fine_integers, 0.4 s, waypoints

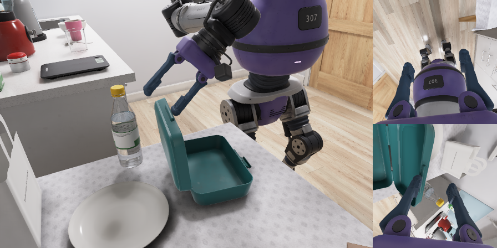R 489 -710 220, -13 -71 -70, -12 -68 72, 57. L 371 -64 390, 0 0 -100, 0 -100 0, 100. Camera 983 -869 443, -81 33 -48, 41 91 -6
48937,-71003,22042,23329,-2089,-885,5728,37102,-6431,38973,31400,23,15,10000

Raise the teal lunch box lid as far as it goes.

48498,-73431,21411,24244,-2205,-801,5843,37142,-6466,38974,31404,21,10,10000
